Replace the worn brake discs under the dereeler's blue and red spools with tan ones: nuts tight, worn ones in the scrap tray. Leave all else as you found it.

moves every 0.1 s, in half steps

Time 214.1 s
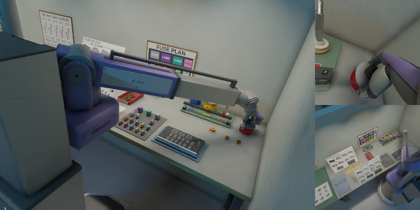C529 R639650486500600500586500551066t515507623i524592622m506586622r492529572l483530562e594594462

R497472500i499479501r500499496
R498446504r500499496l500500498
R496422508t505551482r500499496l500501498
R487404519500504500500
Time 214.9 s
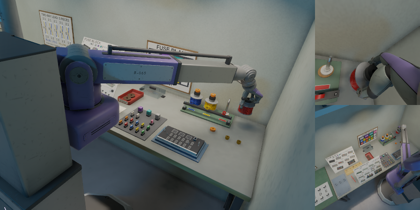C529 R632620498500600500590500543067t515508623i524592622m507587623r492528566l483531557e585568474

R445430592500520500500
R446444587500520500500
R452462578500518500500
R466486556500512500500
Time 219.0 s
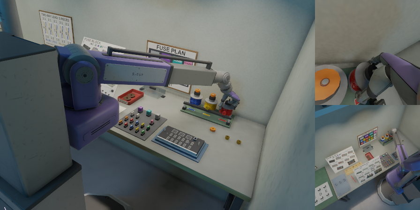C529 R619641520498600500596502527085t515498622i524600620m506596623r492529569l483531560e572586497

Rt500493500m500509500l499500506
Rt500497500i500501500m500504500r500501503
R499496498i500499500r500501503l500501502
R499482498l501501502
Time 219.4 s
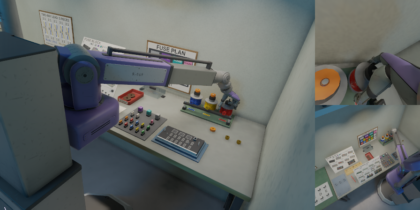C529 R619641520498600500596502527093t515494622i524601620m507602623r492530573l482531565e572586497

R499468498r499501503l501501502
R499462498r499501503l500501502
R497466500l500501502
R497480500r500500502l500501502
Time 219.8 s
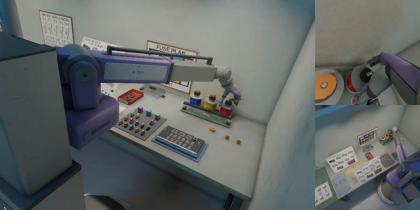C529 R619634520498600500596502527092t515494622i524601620m507602623r491531576l482532567e572581496

R499492498l500500502
Rr500500501
hold
R500494500t500502500i500502500m500499500l500500502
R500478500t500505500i500498501m500495500
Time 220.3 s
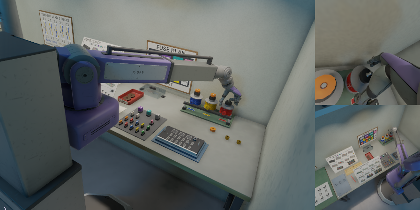C529 R619634520498600500596502527092t515494622i524601620m507602623r491531578l482532569e572580496

R499458498t500508500i500495502m500492500
R496432498t500510500i500491503m500490500
R497416495500496500500t500511500i500490502m500489500
R483416480500480500500t500511500i500489502m500489500
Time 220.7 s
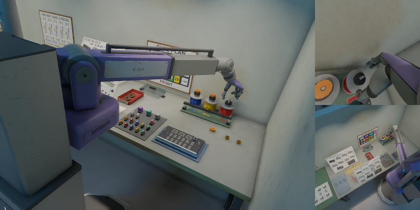C529 R618621520498600500596502528072t515504622i524593622m506591623r491532578l482532570e572569496

R469432458502460499500t500509500i500489501m500489500
R453486435502440499500t500507500i500493500m500495500
R442538421500424500500m500496500
R439566416500416500500t500499500i500497500
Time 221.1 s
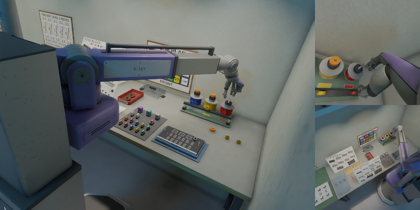C529 R609617508499600499577502564053t515514622i524583623m506582623r491532578l482532570e568566477

R439568416503414500500t500499500
R435572414503414500500t500501500
R437572417503418500500t500506499i499495500m500496499r500499499l501500500
R448572429501430502500t500501500i500499500m500500499l501500501
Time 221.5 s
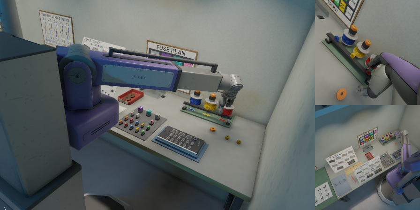C529 R596632490501600500526500597049t515515622i524580623m506580623r491531578l482532570e568578456

R460572445501444502500t500504500i500499500m500498500r500500499l501500500
R476562468500466503500t500498500i500502500m500502500l500501501
R488548486500486503500
R497526495498496501500
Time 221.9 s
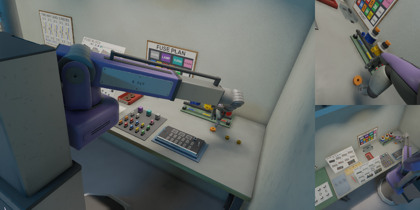C529 R591645483500600501499499600048t515516622i524579623m506580623r491532578l482532570e571589449

hold
hold
hold
hold
R499512498
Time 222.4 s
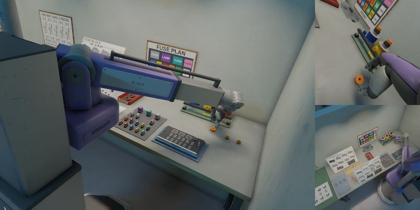C529 R591646483500600500498500600050t515515622i524580623m506580623r491532578l482533570e571590450

R498528497
R499536498
R499536498
R499530498
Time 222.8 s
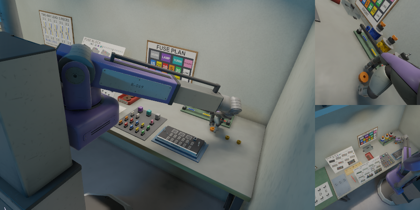C529 R591654482500600500498500600050t515515622i524580623m506580623r491532578l482533570e571596449

R499520498
R497510500
hold
hold
R500498500
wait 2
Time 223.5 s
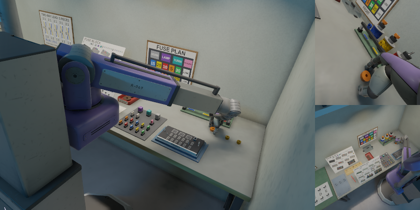C529 R591656482500600500498500600050t515515622i524580623m506580623r491532578l482533570e571599449

Rt500503500i500497500m500497500
Rt500504500i500496500m500496500
Ri500496500m500496500
Ri500495500m500496500
Rt500502500i500494500m500496500
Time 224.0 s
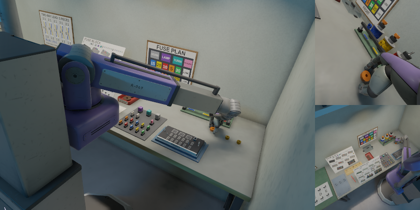C529 R591656482500600500498500600041t516518622i524574623m506575622r491532578l482533570e571599449

Ri500494500m500496500
Rt499503500i500494500m500496500
Rt499504500i500494500m500496500
Rt500504500i500494500m500496500
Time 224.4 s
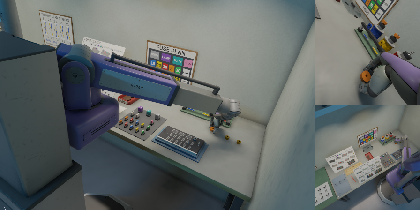C529 R591656482500600500498500600031t515522622i524567623m506570622r491532578l482533570e571599449

Rt500504500i500494499m500496500
Rt500505500i500494499m500496500
Rt500499500i500499500m500496500
Rm500496500
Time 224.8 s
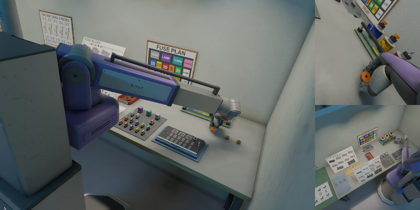C529 R591656482500600500498500600027t515522622i524564623m506565623r491532578l482533570e571599449

Rm500496500
Rt500501500m500496500
Rt501507499i500497500m500499500l501500500
Rt501514497i499494499m500497498r500499496l501499497
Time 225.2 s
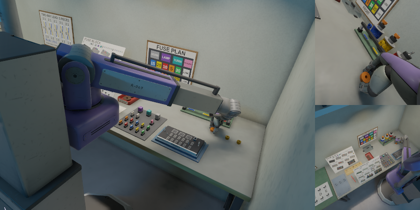C529 R591656482500600500498500600026t515522622i524563623m506564623r491532578l482532570e571599449

Rt501511498i499495499m500498499l502499496
R500488500t501511497i499495499m500496498r500499496
R500470500t501512497i499493499m499495498r500499496l502500496
R502444503500502500500t501513497m499494498r500499496l501499496
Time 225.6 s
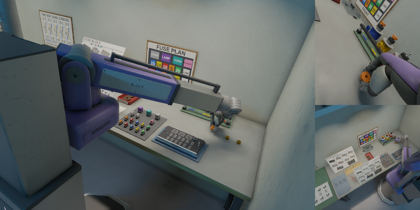C529 R591652482500600500498500600024t515524622i524563623m506564623r491530574l483531565e571597449

R507416510500506500500r500499496
R517400525500518500500r500499496l501499496
R532394546500532500500t502515496i499493498m500494497r500499496l501500496
R549402566500546500500t502517495i499492498m500493497r500499496
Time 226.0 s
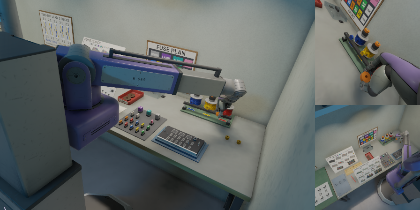C529 R596631489500600499515501599024t515524622i524563623m506563622r492529569l483530560e571580454

R561422584502558499500t502519495i499490498m500492497r500499496l500500498
R568434594502566499500r500500496l500500498
R571440599502570499500r500500496
R568450594500566497500
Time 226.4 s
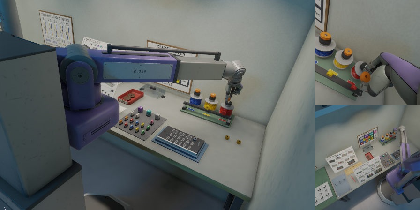C529 R611618509499600500559501580023t514524622i524562623m506563622r492529566l483531557e574567472

R562466586500560497500
R547490564500544497500t502519494r500500497
R525518536500526497500
R508528511
